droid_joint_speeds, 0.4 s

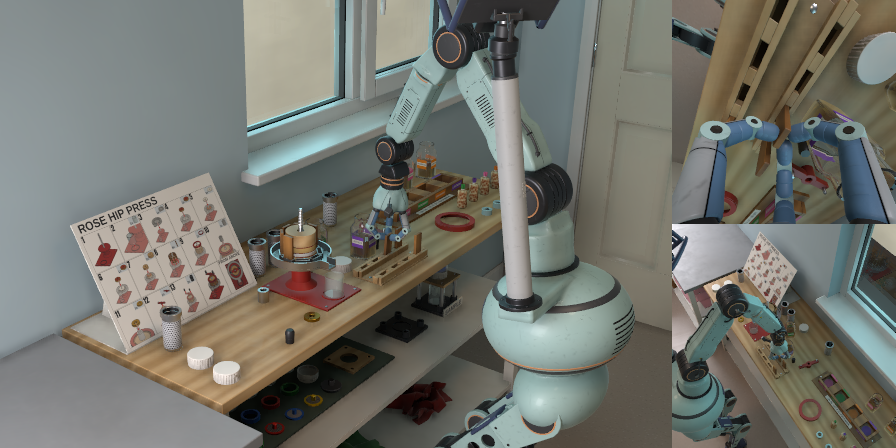R joints 7 22 122 3 24 -10, 391 -50 61, 5 0 -100, 100 0 5, 10, tips 0 -15 132, 11 6 132, -10 7 132. Torso joints 240. Base. Camera -819 1816 1041, 55 -74 -39, -80 -60 1

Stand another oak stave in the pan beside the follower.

[-0.02, -0.13, -0.01, -0.02, 0.14, 0.01, 1.00, 0.000, 0.007, -0.003, -0.009, -0.006, -0.005, 0.005, -0.006, -0.004, 0.000, 0.000, 0.000, 0.000]
